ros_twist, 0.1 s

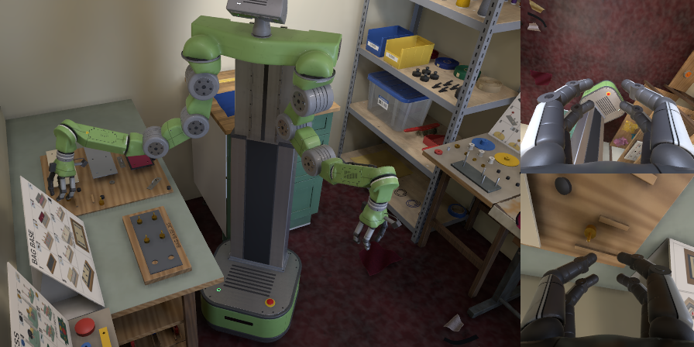R 379 -668 892, 30 -16 -94, 47 88 0, 28, tips 19 -22 147, 18 22 147, -18 22 146, -18 -22 147. L 326 471 945, 0 0 -100, 85 -52 0, 40, tips 18 28 147, 18 -28 146, -18 -28 146, -18 28 146. Base. Camera 1493 362 2031, -78 -18 -60, -26 97 4

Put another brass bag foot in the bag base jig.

right_twist: {linear: {x: -0.002, y: -0.006, z: 0.001}, angular: {x: 0.00, y: -0.02, z: -0.09}}
right_gripper: {position: 0.028}
right_thumb: {thumb_x: 0.000, thumb_y: 0.000, thumb_z: 0.000}
right_index: {index_x: 0.000, index_y: 0.000, index_z: 0.000}
right_middle: {middle_x: 0.000, middle_y: 0.000, middle_z: 0.000}
right_ring: {ring_x: 0.000, ring_y: 0.000, ring_z: 0.000}
left_twist: {linear: {x: 0.000, y: 0.000, z: 0.000}, angular: {x: 0.00, y: 0.00, z: 0.00}}
left_gripper: {position: 0.040}
left_thumb: {thumb_x: 0.000, thumb_y: 0.000, thumb_z: 0.000}
left_index: {index_x: 0.000, index_y: 0.000, index_z: 0.000}
left_middle: {middle_x: 0.000, middle_y: 0.000, middle_z: 0.000}
left_ring: {ring_x: 0.000, ring_y: 0.000, ring_z: 0.000}
cmd_vel: {linear: {x: 0.000, y: 0.000}, angular: {z: 0.00}}
